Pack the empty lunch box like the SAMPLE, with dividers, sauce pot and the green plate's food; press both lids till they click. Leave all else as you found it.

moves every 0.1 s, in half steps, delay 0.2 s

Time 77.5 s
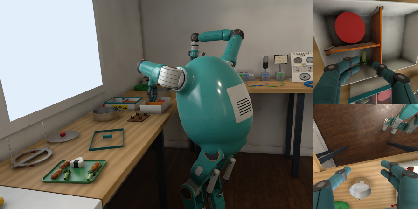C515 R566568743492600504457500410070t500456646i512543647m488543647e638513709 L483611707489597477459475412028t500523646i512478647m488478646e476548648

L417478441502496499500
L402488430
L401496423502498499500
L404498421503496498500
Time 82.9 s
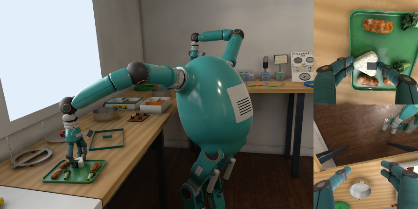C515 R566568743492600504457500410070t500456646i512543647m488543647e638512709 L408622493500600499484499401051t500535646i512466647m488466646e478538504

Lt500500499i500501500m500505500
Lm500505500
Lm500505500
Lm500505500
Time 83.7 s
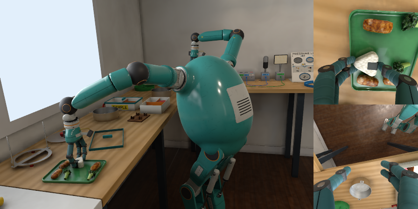C515 R566568743492600504457500410070t500456646i512543647m488543647e638512709 L409622493500600499484499401046t500534645i512469647m488474647e478538504

hold
hold
L499482503
L497462509500504500500
L488450534501522502500
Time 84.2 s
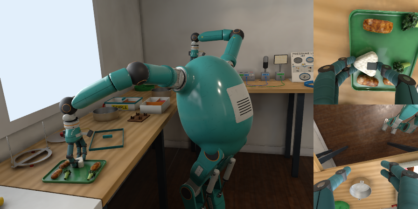C515 R565568743492600504457500410070t500456646i512543647m488543647e638512709 L409622493500600499484499401044t500532645i512469647m488474646e478538504

L479446563501540502500
L473458584501548502500e493496504
L471472595500552504500e485502507
L471486602500556504500e479502511
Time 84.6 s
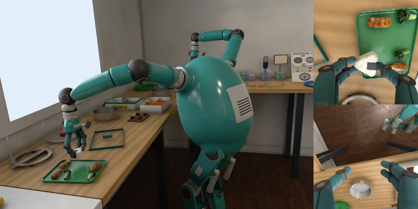C515 R566568743492600504457500410070t500456646i512543647m488543647e638512709 L406612501499600500469500405044t500532645i512469647m488474646e479534505

L475496602500558504500e471502514
L476498603500560504500e469502515
L481500603499562506500e469502518
L484500605499564506500
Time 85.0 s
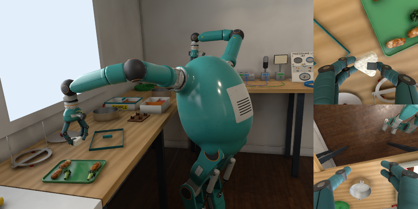C515 R566568743492600504457500410070t500456646i512543647m488543647e638512709 L400608522496600501433498426044t500532645i512469647m488474646e474535507

L487500606499566506500
L492500605497568507500
L493500604497568507500
L498498604495570508500
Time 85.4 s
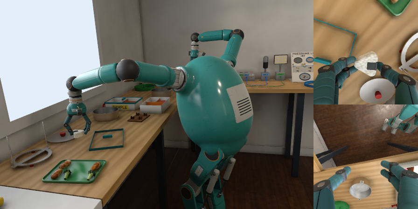C515 R566568743492600504457500410070t500456646i512543647m488543647e638512709 L396608546492600502406494467044t500532645i512469647m488474646e467535512

L503498605495570508500
L508498604494570509500
L513496606493572507500
L518494602493574507500
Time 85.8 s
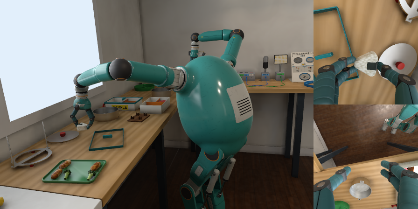C515 R565568743492600504457500410070t500456646i512543647m488543647e638512709 L396608569488599503403488520044t500532645i512469647m488474646e458534519

L521494603491574508500
L527492601490572511500
L532492601489574509500
L537490598489574509500e469490558
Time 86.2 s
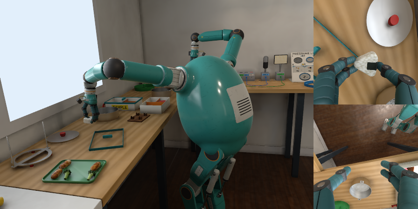C515 R565568743492600504457500410070t500456646i512543647m488543647e638512709 L400607592484599505429485569044t500532645i512469647m488474646e450534528

L543490596489572509500e470490560
L547488596488572510500e472490561
L554494591485572510500
L555490589485572510500
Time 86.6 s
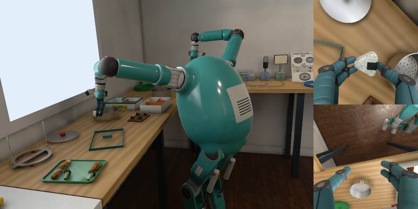C515 R565568743492600504457500410070t500456646i512543647m488543647e638512709 L408604614479598507478489597043t500532645i512469647m488474646e443533540

L561490587485570510500
L564492585485568510500
L567492583485568510500
L570494579485566510500e495484584
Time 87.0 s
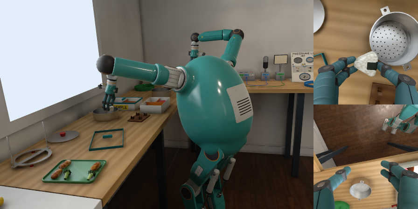C515 R565568743492600504457500410070t500456646i512543647m488543647e638512709 L420603633475597507533502595043t500532645i512469647m488474646e437532556

L575496576485566510500e499484591
L578498573483564511500
L579500568482560509500
L581500567482558509500
